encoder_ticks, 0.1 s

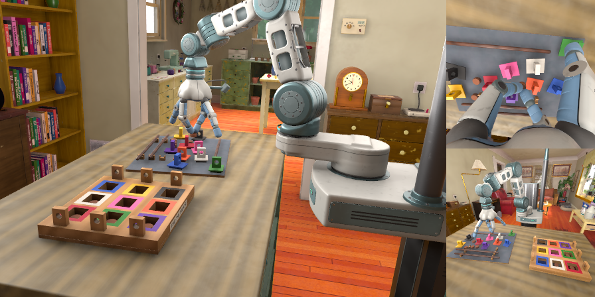R joints 6 18 13 109 0 58 -81, 553 -155 103, 1 0 -100, 53 85 0, 0, tips 0 -7 157, 110 0 149, 0 11 157, -109 0 149. Torso joints 585. Base. Camera 230 978 396, 19 -94 -29, -98 -21 4
2111,2248,2192,3290,2046,2706,1127,0,0,-7,157,110,0,149,0,11,157,-109,0,149,585,0,0,2048

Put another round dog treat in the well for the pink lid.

2053,2233,2169,3321,2042,2700,1201,0,0,-4,156,110,0,149,0,6,154,-109,0,149,585,0,0,2048
